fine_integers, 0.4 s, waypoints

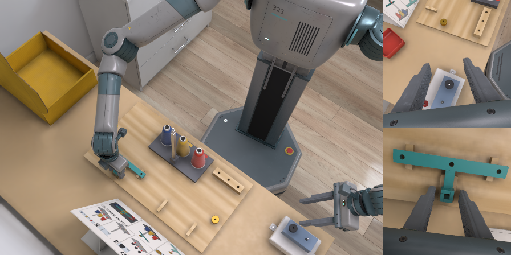R 635 -381 34, 0 0 -100, 17 99 0, 42. L 520 276 260, 20 -54 -82, -94 -35 0, 58. Camera 969 92 1403, -42 -20 -89, -48 88 2
63455,-38064,3447,2667,31295,-22,4202,51970,27638,25960,22197,-15422,6998,5823

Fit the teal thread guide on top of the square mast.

63470,-38214,3344,2667,31268,-36,4202,51962,27611,25972,22210,-15412,6998,5823
